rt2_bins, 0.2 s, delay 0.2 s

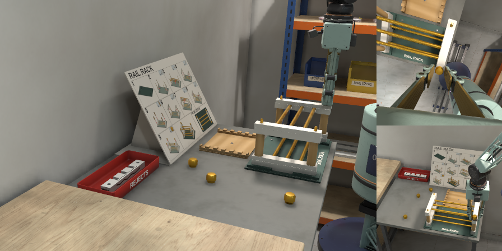R 395 -138 970, 0 0 -100, -88 -47 0, 37. Base. Camera 1700 452 1316, -69 -65 -32, -69 72 3

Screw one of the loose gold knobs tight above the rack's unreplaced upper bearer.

0 128 128 128 128 128 132 231 128 128 128
